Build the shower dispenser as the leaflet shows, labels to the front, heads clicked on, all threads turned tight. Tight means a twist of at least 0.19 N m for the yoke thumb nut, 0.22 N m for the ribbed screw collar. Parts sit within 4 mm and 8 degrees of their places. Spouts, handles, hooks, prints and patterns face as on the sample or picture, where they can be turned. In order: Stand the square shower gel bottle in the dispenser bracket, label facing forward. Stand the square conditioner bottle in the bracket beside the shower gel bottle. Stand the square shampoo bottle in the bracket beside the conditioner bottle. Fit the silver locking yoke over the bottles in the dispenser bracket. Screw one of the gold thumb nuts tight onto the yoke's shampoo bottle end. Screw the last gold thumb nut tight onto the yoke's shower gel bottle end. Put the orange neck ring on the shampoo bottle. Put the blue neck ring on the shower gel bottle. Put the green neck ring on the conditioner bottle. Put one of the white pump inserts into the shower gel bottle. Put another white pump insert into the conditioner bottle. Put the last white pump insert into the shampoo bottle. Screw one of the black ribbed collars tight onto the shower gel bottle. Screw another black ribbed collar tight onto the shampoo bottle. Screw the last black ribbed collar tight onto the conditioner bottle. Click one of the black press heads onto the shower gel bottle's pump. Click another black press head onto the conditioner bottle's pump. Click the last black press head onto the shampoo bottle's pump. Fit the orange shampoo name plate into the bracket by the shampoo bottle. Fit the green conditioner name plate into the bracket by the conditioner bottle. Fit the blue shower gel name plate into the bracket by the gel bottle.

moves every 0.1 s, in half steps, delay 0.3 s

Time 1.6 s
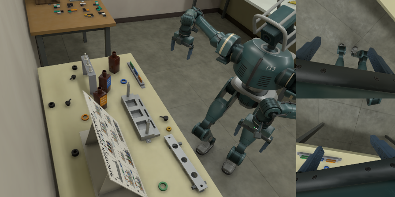C544 R564697557500600501574500433110e587663625 L624704406499600500426499568110e699659411

hold
R500494500 L500494500
R500480500e500482500 L500480500e500482500
R500468500e500464500 L500466500e500466500
R500464500e502458501 L500464500e500460500
R500474500e502470501 L500476500e500472500
R500488500e500486500 L500488500e500486500
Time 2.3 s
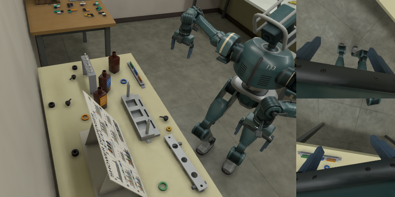C544 R564691557500600501574500433110e587659624 L624699406499600500426499568110e699655412

hold
hold
hold
hold
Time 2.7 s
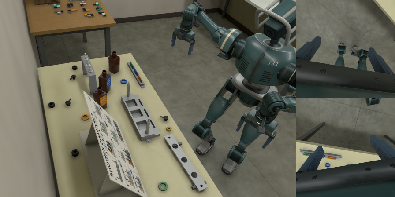C544 R564689557500600501574500433110e587655625 L624697406499600500426499568110e699651412

B502499500
B509495500
B518489500
B527483500
B535478500
B542475499
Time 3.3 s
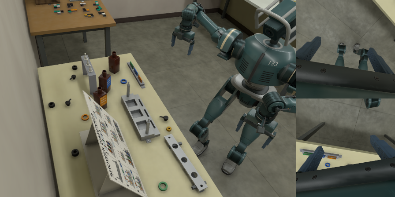C544 R560689555500600501574500433110e583656623 L621696405499600500426499568110e695652410

B548471499
B553468499
B556466500
B558465500
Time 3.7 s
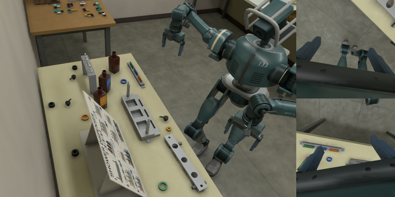C544 R544689551500600501574500433110e564656618 L604696400499600500427499568110e675652405

B559464500
B558465499
B554467499
B551469499
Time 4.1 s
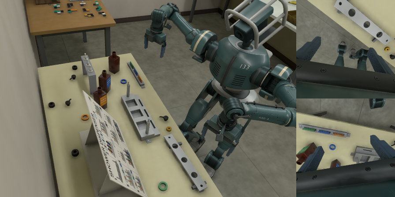C544 R512689542500600501574500433110e535656610 L572696391499600500427499568110e647652396

B545472500
B539476500
B532481500
B524486500
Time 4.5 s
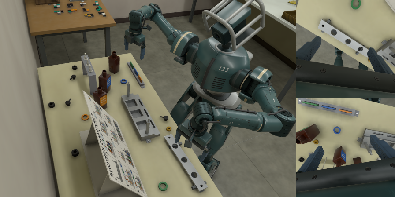C544 R487689535501600501574500432110e510656603 L547697384499600500427500568110e622652389

B515491500
B507496500
hold
hold
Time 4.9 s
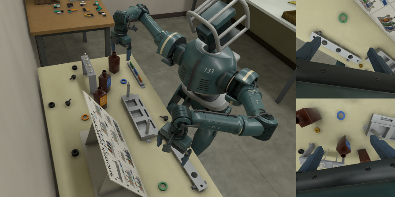C544 R475689531501600501574500432110e498656599 L534697380499600500427500568110e609652386

hold
hold
R488512495500512500466
R478522487500528500500
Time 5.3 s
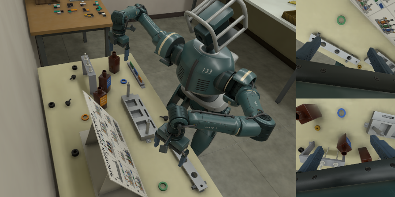C544 R475689531500600501574500432110e498656599 L534696380499600500427499568110e609652385

R471530483500546500500
R469532483500562500500
R469532483500570500500
R469532483500570500500
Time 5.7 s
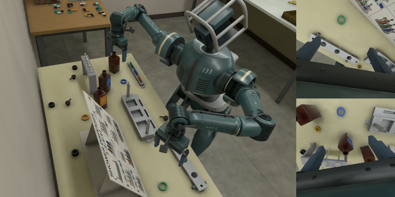C544 R472692529501600501563500423092e495656597 L534696380499600500427499568110e609652385

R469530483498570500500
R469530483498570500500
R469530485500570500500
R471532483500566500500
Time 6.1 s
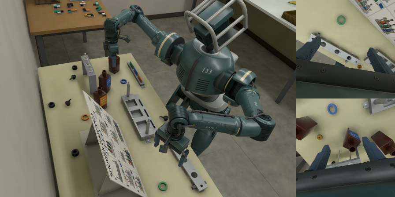C544 R465699526501600501518501402076e491657594 L534696380499600500427499568110e609652385

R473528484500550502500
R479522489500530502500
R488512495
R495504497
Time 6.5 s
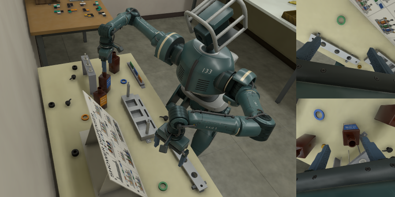C544 R458706522501600500468501405076e486662591 L534696380499600500427499568110e609652385

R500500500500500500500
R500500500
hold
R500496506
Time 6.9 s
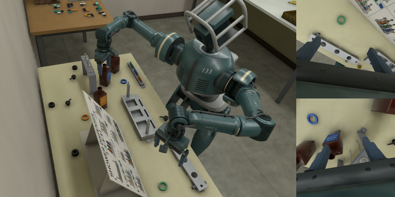C544 R456708521500600500460501408076e485663590 L534696380499600500427499568110e609652385

R498488517
R496482532
R494478549500498500500
R492484558498496500500
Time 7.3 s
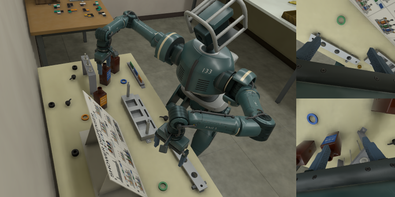C544 R456708522501600500460501408076e486661591 L534696380499600500427499568110e609652385

R493500551
R495516538500498500500
R497524521
R500520508
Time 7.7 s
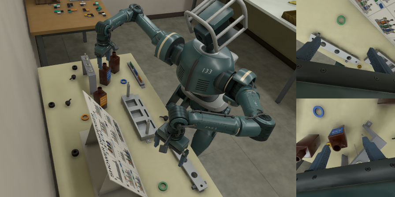C544 R455704532500600500462500408076e496651596 L534696380499600500427499568110e609652385

R500510502
hold
hold
R498516500
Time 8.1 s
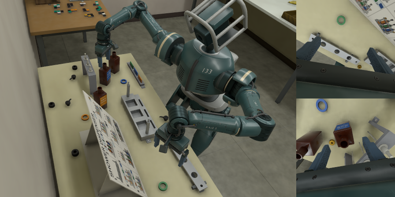C544 R454708536501600500462500407076e498650597 L534696380499600500427499568110e609652385

R499534504
R500552506
R500562506
R499564502502498501500
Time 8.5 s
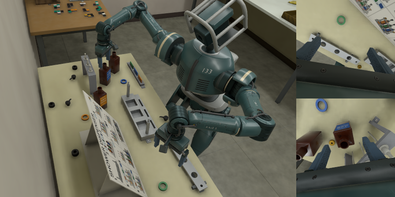C544 R454711536501600500462500407076e498650597 L534696380499600500427499568110e609652385

R500558500
R500544500500500500500
R500526500
R500512500
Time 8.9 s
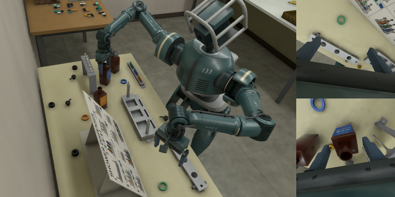C544 R454724537500600501463501407076e496651597 L534696380499600500427499568110e609652385

hold
hold
hold
R498500500500500500470
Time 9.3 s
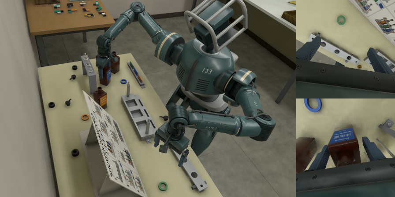C544 R454729537501600500463501407076e495652596 L534696380499600500427499568110e609652385

hold
R500500500
hold
hold
hold
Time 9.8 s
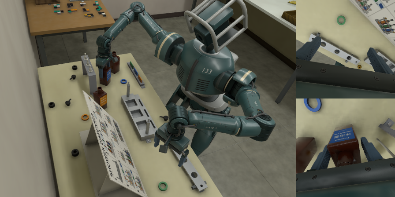C544 R454729538501600500463501407055e495652596 L534696380499600500427499568110e609652385

hold
R500500500500500500494
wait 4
R501482498
R505460495500498500500
R514438484500494500500
R525426471500488500500
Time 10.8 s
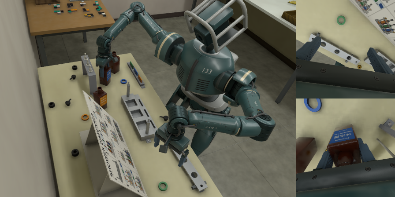C544 R454727537501600500463501407051e496652596 L534696380499600500427499568110e609652385

R538426457500482500500
R546430447500476500500e475528490
R552436437500474498500
R552444437500474498500
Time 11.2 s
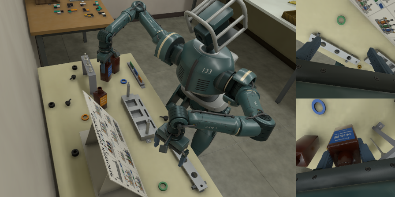C544 R458715533500600501469501405051e496651597 L534696380499600500427499568110e609652385

R538464457500482498500
R523482476500490500500
R514488484500492500500
R512490484500494500500
